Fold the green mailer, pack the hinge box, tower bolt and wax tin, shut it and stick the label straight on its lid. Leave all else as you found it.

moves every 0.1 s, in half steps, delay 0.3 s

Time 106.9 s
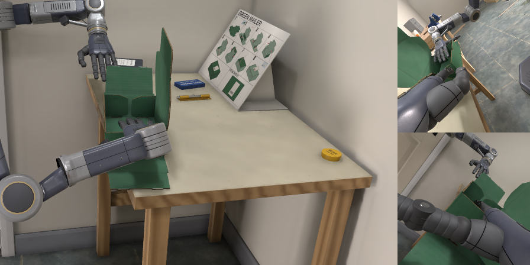C524 R467648544491589544470455584096t622502532i527644597m504654602r483645597l455622585e421634461 L429625632503599490470511595043t555409568i527357597m505346602r483356600l461375582e348587652

Rl503505495 L502498495t501500500m498500500r500498497
Rl497508491 L506496489t499500500m501500500r501500500
Rl490507491 L514494481498502501500t500501499i500499499r501501501
Rl490506491 L521490472498504501500t501501499i500498498
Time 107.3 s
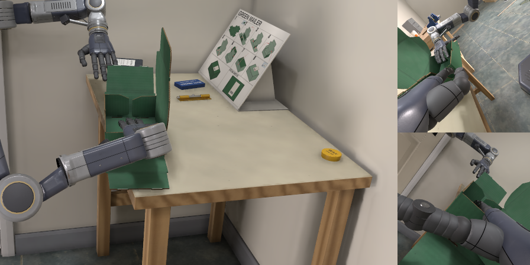C524 R467648544491589544470455584096t622502532i527644597m504654602r483645597l467617591e421634461 L429625632503599490469511595043t556409568i527357597m502346601r482355598l461375582e348587652

Rl491502496 L526486464497506499500t502502499e530492494
Rl493498501 L529484458497506499500i500500501e532488494
Rl496497504 L531486460497506499500t512512511i497520518m500516514r502512510l504507508
Rl502498504 L529486460497506499500t514530529i496528523m499534522r503522515l507515515
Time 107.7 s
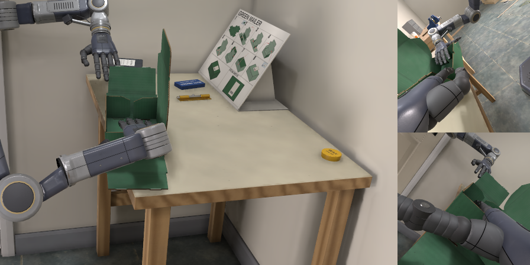C524 R467648544490589544471455584096t622502532i527644597m504654602r483645597l458626580e421634461 L432624627503599488472512595044t556410567i527355595m504346602r484358602l461375582e353587651

Rl509498505 L529486460497506499500t500553545i496535523m499541520r504528516l508517517
Rl510494508 L529486460497506499500t476558544i497528513m499536512r503523509l505513511
Rl510496505 L529486460497506499500t469544529i499522507m499529504r502515503l503512509
Rl508500500 L529486460497504499500t477526513i499515503m499518501r501510501l501506504e535492486
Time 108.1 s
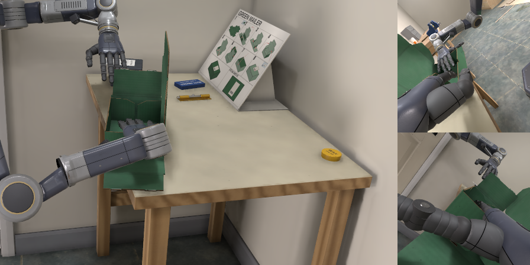C524 R467648544491589544470455584096t622502532i527644597m504654602r483645597l455624583e421634461 L439621619503599486476514596040t570428585i524376614m505369619r485376616l466384593e361585649

Rl504503497 L529488458496504500500i500509501m499509500r501504499l501508505e537488485
Rl497504494 L526488457493504499500t496505501m499502499r500498499l501506503
Rl491503495 L521492455490504497500m499495500r500494499l501507504
Rl491502496 L514498454486502497500m498491499r500492499l501506503
